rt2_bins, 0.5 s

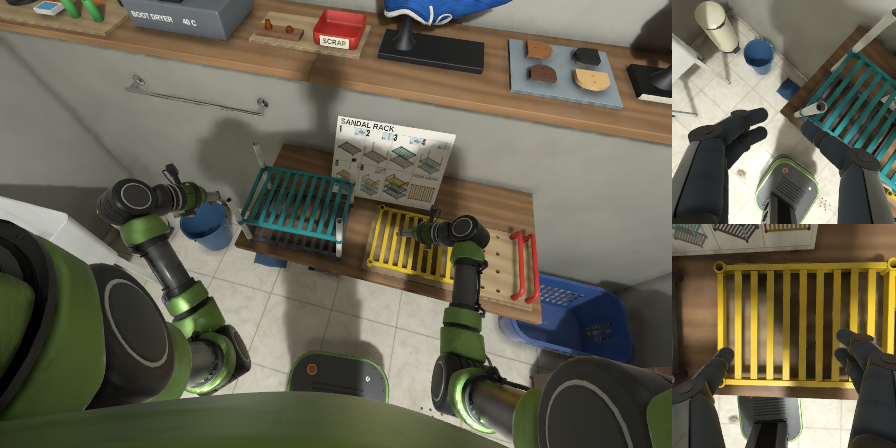R 557 -196 145, 38 0 -93, -1 -100 -1, 113, tips 0 -65 146, 12 64 146, -12 64 146. L 463 431 337, 40 23 -88, 52 -86 1, 36, tips 0 27 145, 12 -26 146, -12 -26 146. Base. Camera 99 11 984, 48 7 -87, 15 -99 0

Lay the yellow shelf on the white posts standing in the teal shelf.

0 139 103 110 128 131 116 27 128 128 128 128 128 128 128 128 128 125 139 133 128 128 128 183 128 128 128 128 128 128 128 128 128 128 128 128
